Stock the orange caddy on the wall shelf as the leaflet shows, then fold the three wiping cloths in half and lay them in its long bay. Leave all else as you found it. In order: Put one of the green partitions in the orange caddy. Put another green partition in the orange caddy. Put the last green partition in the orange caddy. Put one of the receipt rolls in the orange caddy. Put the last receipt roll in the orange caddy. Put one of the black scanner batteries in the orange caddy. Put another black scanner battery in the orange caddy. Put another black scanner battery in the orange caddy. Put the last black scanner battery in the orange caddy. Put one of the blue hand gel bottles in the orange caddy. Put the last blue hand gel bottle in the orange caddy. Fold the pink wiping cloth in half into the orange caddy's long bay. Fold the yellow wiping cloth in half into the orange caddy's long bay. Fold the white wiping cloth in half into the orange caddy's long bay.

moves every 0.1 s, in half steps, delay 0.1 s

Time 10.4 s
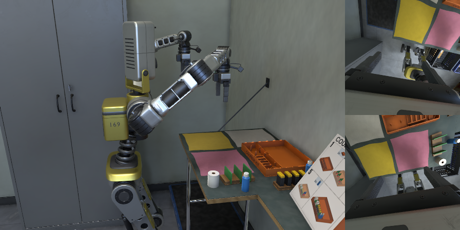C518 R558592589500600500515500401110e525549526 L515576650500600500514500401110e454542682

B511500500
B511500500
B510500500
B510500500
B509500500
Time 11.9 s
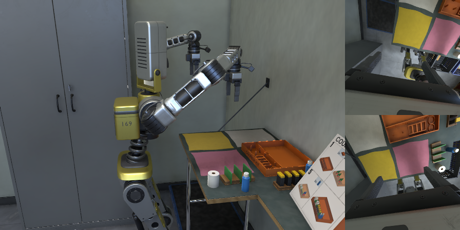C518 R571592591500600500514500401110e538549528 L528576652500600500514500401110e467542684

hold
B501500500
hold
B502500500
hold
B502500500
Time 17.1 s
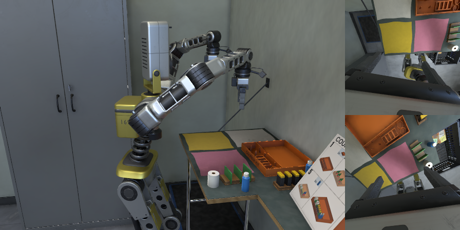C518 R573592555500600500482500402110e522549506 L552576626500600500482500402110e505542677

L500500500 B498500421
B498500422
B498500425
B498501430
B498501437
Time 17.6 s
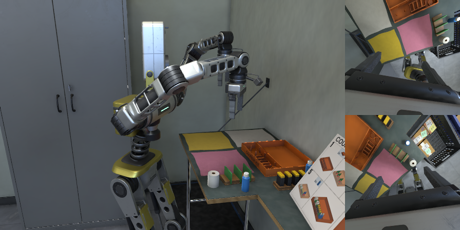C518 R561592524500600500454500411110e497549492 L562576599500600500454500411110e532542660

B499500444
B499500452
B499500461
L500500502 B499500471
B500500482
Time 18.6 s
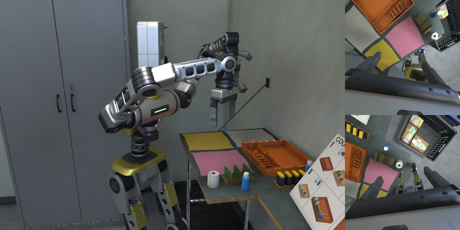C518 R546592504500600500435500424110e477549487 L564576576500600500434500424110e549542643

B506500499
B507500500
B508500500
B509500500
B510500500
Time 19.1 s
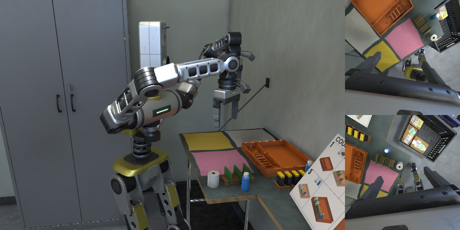C518 R548592502500600500435500424110e479549485 L566576574500600500434500425110e551542641

B510500500
B510500500
B511500500
B511500500
B510500500
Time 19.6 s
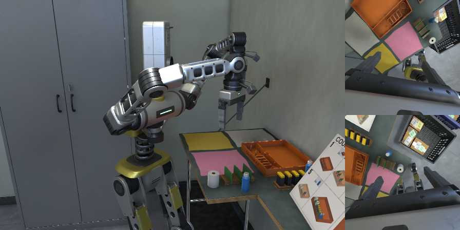C518 R552592498500600500435500424110e483549481 L570576570500600500434500425110e555542637

B509500500
B508500500
B507500500
B506500500
B505500500
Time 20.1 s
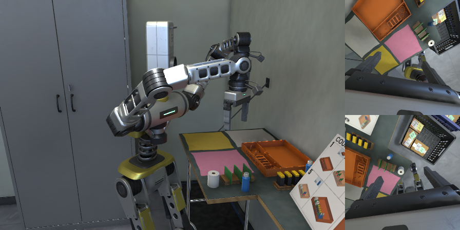C518 R556592495500600500435500424110e487549478 L574576567500600500434500425110e559542634

B504500500
hold
hold
hold
hold
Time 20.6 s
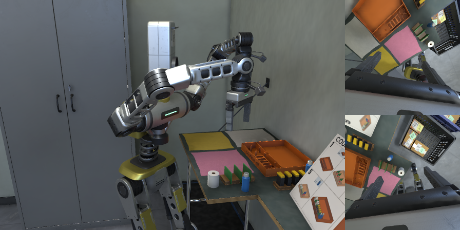C518 R558592494500600500435500424110e488549477 L575576566500600500434500425110e560542633

hold
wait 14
B500500506
B500500516
B501500527
L500500502 B501500538
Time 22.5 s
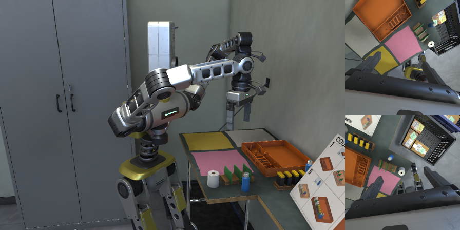C518 R559592495500600500436500423110e490549477 L575576568500600500436500423110e559542635

R502500502 L500500502 B501500548
B501500557
B502500564
B502500570
B502500575
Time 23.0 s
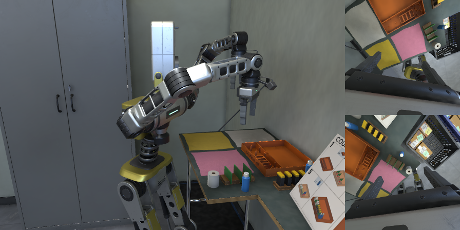C518 R572592512500600500452500412110e508549482 L574576587500600500452500413110e545542649

R500500502 L500500502 B502500578
B502500579
B502500578
B502500576
B502500572
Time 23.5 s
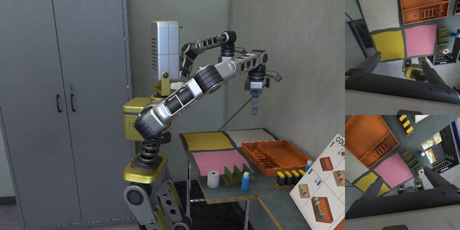C518 R585592542500600500479500402110e532550495 L566576614500600500479500402110e520543666

B502500566
B502501559
R500500498 L500500498 B501501551
B501500542
B501499532
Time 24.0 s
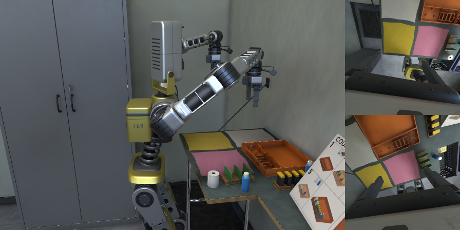C518 R588592569500600500503500400110e549550510 L553576634500600500503500400110e496543673

B501500521
R502500498 L502500498 B500500510
R500500498 L502500500
hold
hold
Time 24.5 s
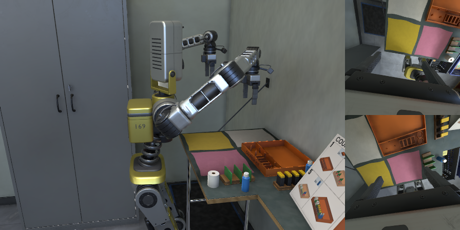C518 R588592576500600500510500401110e553549515 L548576639500600500510500400110e489542674

hold
hold
hold
R499504494500504500500
R499510490500510500493
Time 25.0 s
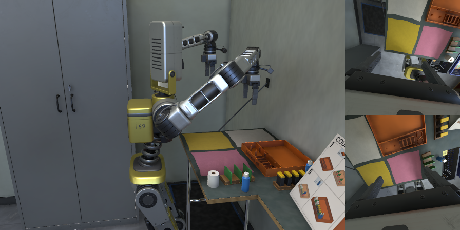C518 R588592576500600500510500400110e552549514 L548576639500600500510500400110e489542674

R498516484500516500500
R495520478500520500493
R494524473500526500500
R494528469500530500493
R494532467500532500500
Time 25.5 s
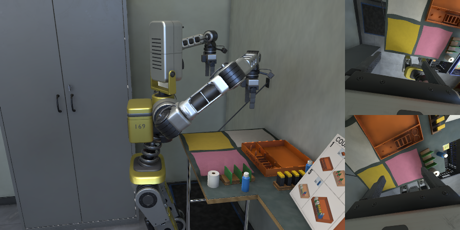C518 R587597571500600500494500400096e552549508 L548576639500600500510500400110e489542674

R493532465500532500494
R491530465500532500500
R492530467500532500493e490496467
R494532467500532500500e488496471
R494532467500532500493e490498471
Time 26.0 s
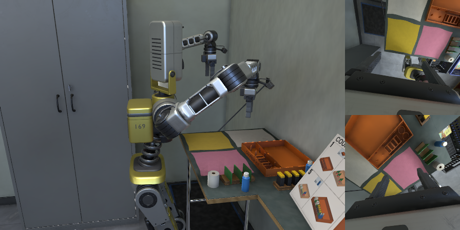C518 R585605562500600500464500407076e551549498 L548576639500600500510500400110e489542674

R494530467500532500500e492502471
R494530467500532500493e490502471
R494532467500532500500e490502471
R494530467500532500493e490502473
R494530467500532500500e490502473
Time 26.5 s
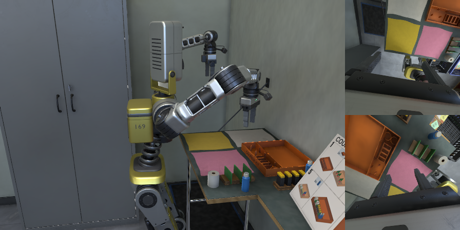C518 R583614553500600500438500422062e548549490 L548576639500600500510500400110e489542674

R492532467500532500494e489502475
R492532467500530500500
R494530467500530500493
R494530467500532500500e496516468
R494532467500532500493e499524464
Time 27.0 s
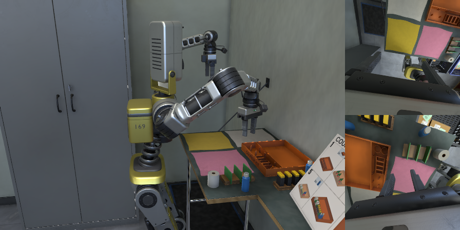C518 R581622544500600500417500444042e545550483 L548576639500600500510500400110e489543674

R493536465500532502500e501530464
R494542467500532502495e503534463
R494556471500528500500e509546464
R495568474500524500500e514548472
R496568484500514500500e517550480
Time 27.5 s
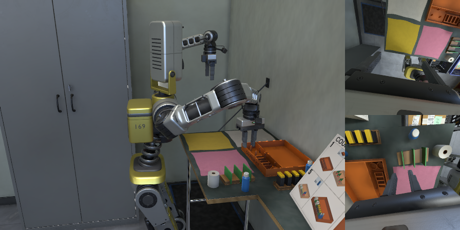C518 R580634535500600500405500470030e546559474 L548576639500600500510500400110e489542674

R499560494e519542491
R500546500e514526500
R500532502e508512501
Re504506501
R500504500
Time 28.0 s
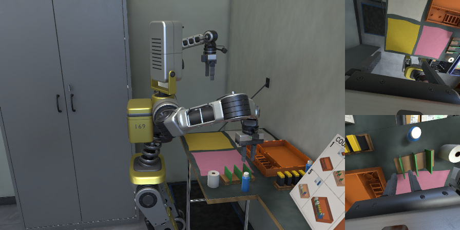C518 R579648533500600500403500476030e550568471 L548576639500600500510500400110e489542674

hold
hold
R500524500500502500500
R500548498e514528500
R500558498e516540496
R500552498500500498500e514536500
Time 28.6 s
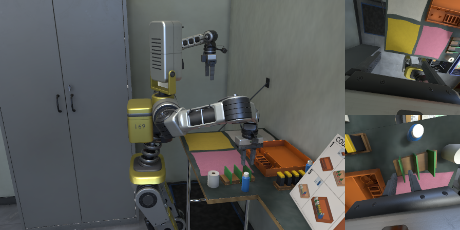C518 R579654533500600500403500477030e552572472 L548576639500600500510500400110e489542674

R500532498
R500510500
hold
R500500500500500500470
hold
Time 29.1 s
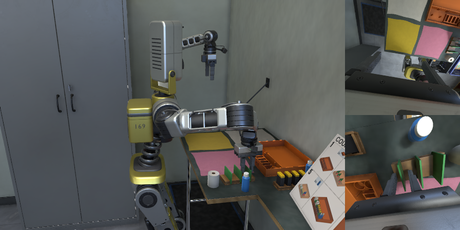C518 R579661532501600500403500477030e554576472 L548576639500600500510500400110e489542674

hold
hold
hold
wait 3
R500488500
R500472500
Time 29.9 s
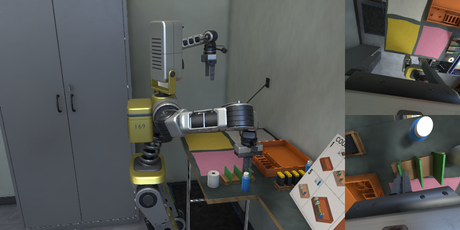C518 R579661532500600500403500477003e554576472 L548576639500600500510500400110e489542674

R500458500
R500446502
R504436512500492500500
R509434523500484500500
R513454535498476500500
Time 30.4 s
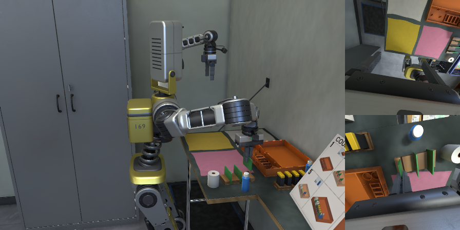C518 R580647534501600500404501473003e551572470 L548576639500600500510500400110e489542674

R516478542498472500500
R519492548500468502500
R519498548502468500500e524498543
R518500546500468500500e522498543
R519500548500468500500e522502543
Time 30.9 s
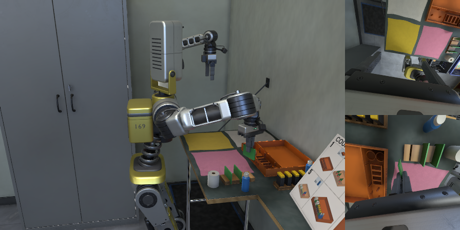C518 R584642546500600500415500448003e556569480 L548576639500600500510500400110e489542674

R519500548500468500500
R518498546500468500500
R518498546500468500500
R519500548502468500500
R519500548502466498500
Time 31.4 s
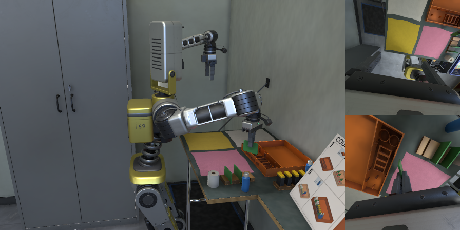C518 R589642559500600499434499424003e562571492 L548576639500600500510500400110e489542674

R518500546500466498500
R518498546500468500500
R519498548500468500500
R519500548500468500500
R516500546500468500500
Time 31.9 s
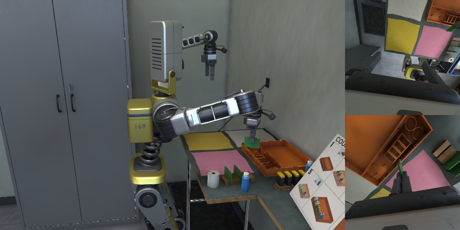C518 R594642572500600500461500408003e566574505 L548576639500600500510500400110e489542674

R518498546500468500500
R519498548500468498500
R519500548500468498500
R518500546500468500500
R518502546500468500500
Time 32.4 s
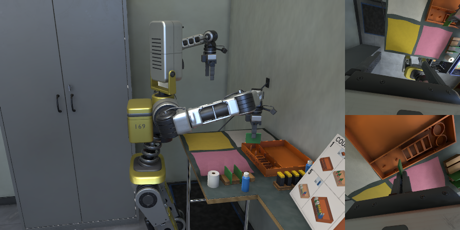C518 R599642585500600500490500400003e567578519 L548576639500600500510500400110e489542674

R518506546500468500500
R515518536500474500500
R509528525500482498500
R506534513
R503528506
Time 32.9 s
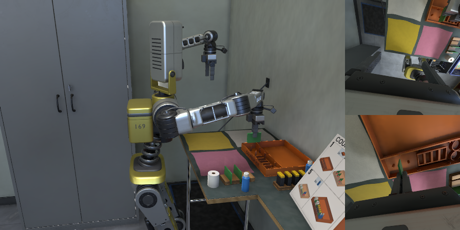C518 R602646594500600499514499401003e566584532 L548576639500600500510500400110e489542674

R500516500
hold
hold
R500500500
R500502500500498500500
R502506502
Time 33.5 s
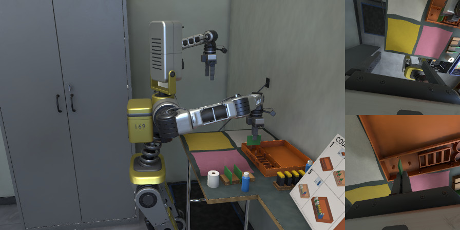C518 R603649594501600500513499401003e566586532 L548576639500600500510500400110e489542674

R503508504500498502500
R503510504
R503510504
R500506502502498500500
hold
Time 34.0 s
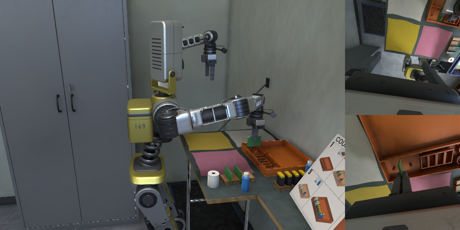C518 R603651595500600500515500401003e566588534 L548576639500600500510500400110e489542674

R500500500500500500500
hold
R500500500
hold
R500504500
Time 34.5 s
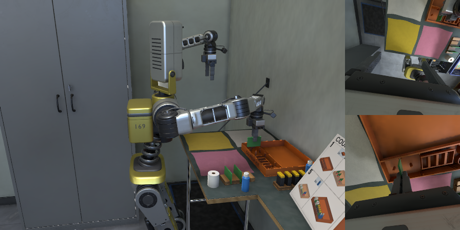C518 R603651595500600500515500401003e566588534 L548576639500600500510500400110e489542674

R500508500
R500510500
R500510500
R500512500
R500512500
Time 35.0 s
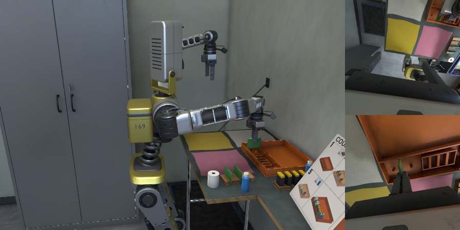C518 R603654595500600500515500401003e566589534 L548576639500600500510500400110e489542674

R500510500
R500510500
R500510500
R500510500
R500510500
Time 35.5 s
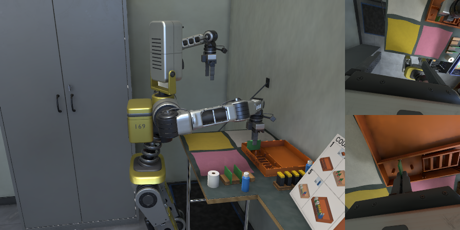C518 R603656595500600500515500401003e566591534 L548576639500600500510500400110e489542674

R500512500
R500512500
R500510500
R500510500
R500510500
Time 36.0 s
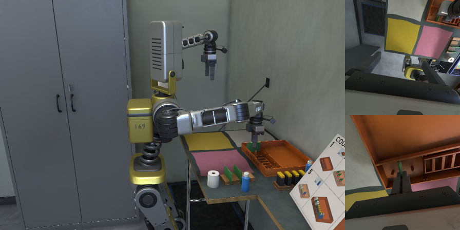C518 R603659595500600500515500401003e566592534 L548576639500600500510500400110e489542674

R500510500
R500510500
hold
hold
hold
R500504500500500500517
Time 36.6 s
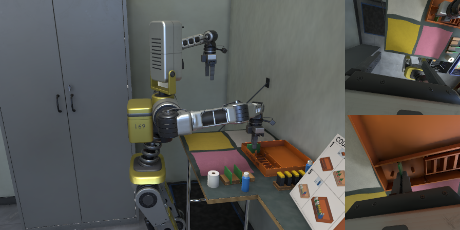C518 R603661595500600500515500401003e566593534 L548576639500600500510500400110e489542674

hold
hold
hold
hold
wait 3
R500486500
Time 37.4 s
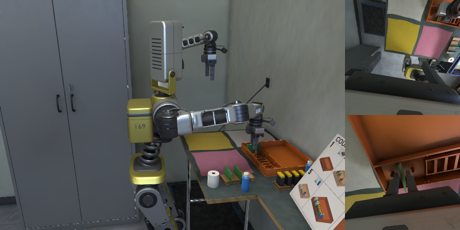C518 R603662595500600500515500401020e566594534 L548576639500600500510500400110e489542674

R500472500
R500456500e498470498
R500444498500502500500
R492442485500510500500
R484450468500520500500
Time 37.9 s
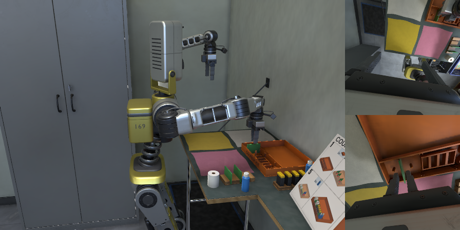C518 R603651595500600500514500401020e566588534 L548576639500600500510500400110e489542674

R478470455500528500500
R473490449500532502503
R473498447500534502500
R473500447500534500500
R473500449500534500500
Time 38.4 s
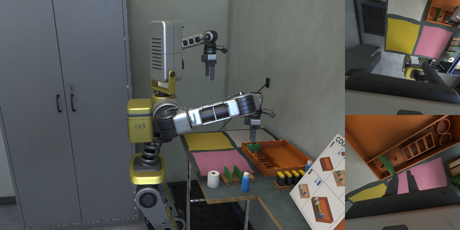C518 R597646582500600500486500401023e568580518 L548576639500600500510500400110e489542674

R471500449500534502500
R473498449500534502500e489476445
R473498447498534500503
R473498447498534500500
R473500447500534502500
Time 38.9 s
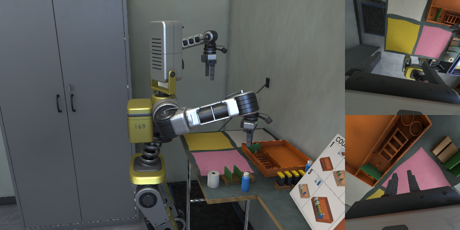C518 R589646568500600500456500410026e565574503 L548576639500600500510500400110e489542674

R473500449500534502500
R473500449500534500500
R473500449500534500500
R473498447500534500500
R473498447498534500500
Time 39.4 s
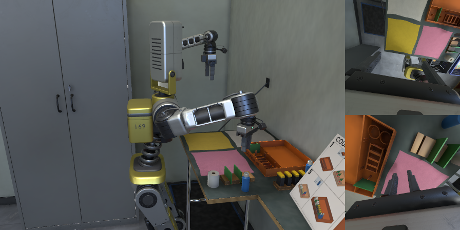C518 R582645554500600501429501429026e561572488 L548576639500600500510500400110e489542674

R473498449498534502503
R471500449500534502500
R471500447500534500500e467492452
R473500447500534500500e466492454
R473504449500534500500
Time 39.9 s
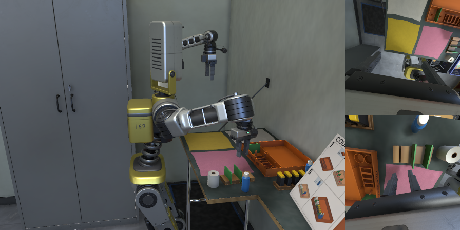C518 R574645539500600501410500455029e553570475 L548576639500600500510500400110e489542674

R476522453498530500500
R481544460498526502500
R489556477500516502500
R495558495
R498548500
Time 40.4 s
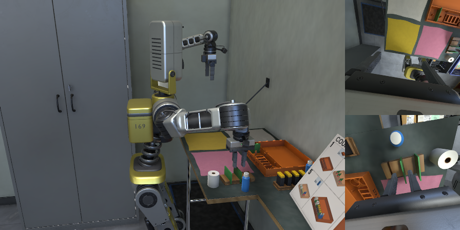C518 R569655530499600501403500477029e548574465 L548576639500600500510500400110e489542674

R500534500
R502518500
hold
hold
R500498500500500500471
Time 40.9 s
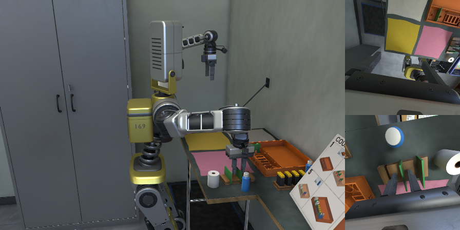C518 R569661530499600500403499476029e550577466 L548576639500600500510500400110e489542674

hold
hold
hold
hold
hold
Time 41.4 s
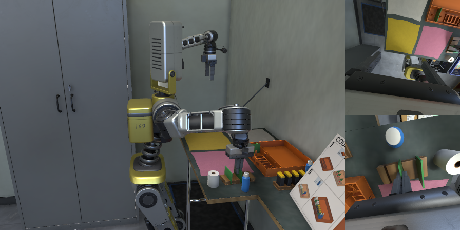C518 R569661530499600500403499476003e550577466 L548576639500600500510500400110e489542674

hold
hold
R500488500
R500474500
R500456500
R500444502500498500500
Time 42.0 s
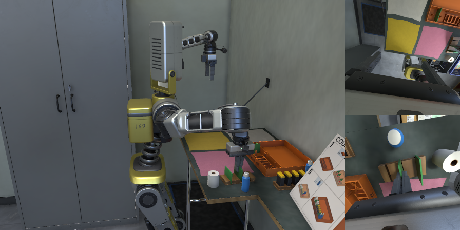C518 R569657530499600500403499476003e549576466 L548576639500600500510500400110e489542674

R503430506500494500500
R508426511500490500500
R517450524500482500500
R525478535498472500500
R529494538498466500500
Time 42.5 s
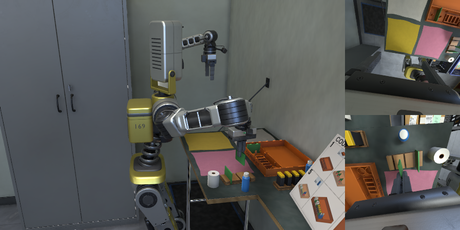C518 R572642534500600500406500466003e547570466 L548576639500600500510500400110e489542674

R530500540500466500500
R530502540502466500500
R529500538502466500500
R529500538502466498500
R529500538500466498500
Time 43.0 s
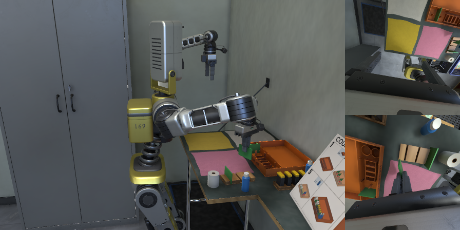C518 R580641544499600500422500438003e555571477 L548576639500600500510500400110e489542674

R529500538500468500500e522500543
R527500539500468500500
R529500538500466500500
R529500538500466498500
R530500540500466500500
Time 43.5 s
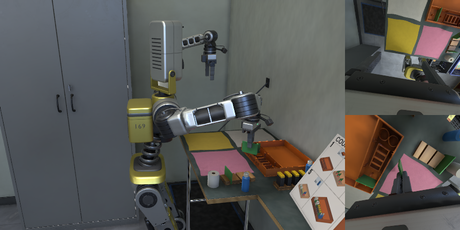C518 R588641555499600500445499416003e561572488 L548576639500600500510500400110e489542674

R530500540500466500500
R529500538502468500500
R529500538502468498500
R527500539500466498500
R527500539500466500500
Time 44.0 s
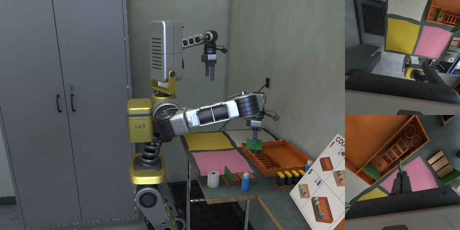C518 R595641566499600500474500404003e565575499 L548576639500600500510500400110e489542674

R529500538500466500500
R529502538500466498500
R530504540500466498500
R527510539500468500500
R520526528500476500500
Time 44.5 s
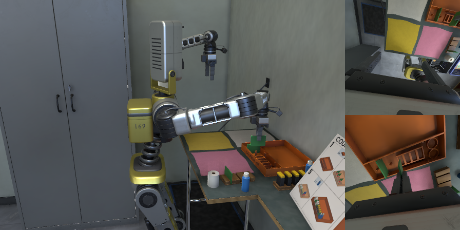C518 R603642576500600500506500400003e568579513 L548576639500600500510500400110e489542674

R512540517500486500500
R507542507502494500500
R503532504
R500518500
R500506500500500498500
